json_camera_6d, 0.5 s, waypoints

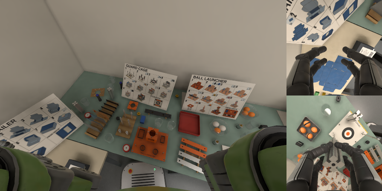R 701 257 521, 0 58 81, -86 41 -29, 1, tips 20 -9 145, 18 8 145, -18 8 145, -18 -12 146. L -628 248 490, 0 58 81, 100 -5 4, 40, tips 18 28 147, 18 -27 147, -18 -27 147, -18 27 147. Base. Camera 831, 0 -58 -81
{"right": {"position": [0.701, 0.257, 0.521], "rotation": [0.505, 0.701, -0.504, -0.863, 0.412, -0.292], "gripper": 0.001, "thumb": [0.020, -0.009, 0.145], "index": [0.018, 0.008, 0.145], "middle": [-0.018, 0.008, 0.145], "ring": [-0.018, -0.012, 0.146]}, "left": {"position": [-0.628, 0.248, 0.490], "rotation": [-0.064, -0.811, 0.582, 0.998, -0.052, 0.038], "gripper": 0.040, "thumb": [0.018, 0.028, 0.147], "index": [0.018, -0.027, 0.147], "middle": [-0.018, -0.027, 0.147], "ring": [-0.018, 0.027, 0.147]}, "base": [0.000, 0.000, 0.000]}

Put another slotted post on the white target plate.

{"right": {"position": [0.696, 0.261, 0.524], "rotation": [0.525, 0.691, -0.497, -0.851, 0.427, -0.305], "gripper": 0.000, "thumb": [0.017, 0.011, 0.134], "index": [0.020, -0.024, 0.124], "middle": [-0.016, -0.023, 0.125], "ring": [-0.016, 0.020, 0.126]}, "left": {"position": [-0.628, 0.248, 0.490], "rotation": [-0.064, -0.811, 0.581, 0.998, -0.052, 0.038], "gripper": 0.040, "thumb": [0.018, 0.028, 0.147], "index": [0.018, -0.028, 0.147], "middle": [-0.018, -0.028, 0.147], "ring": [-0.018, 0.028, 0.147]}, "base": [0.000, 0.000, 0.000]}
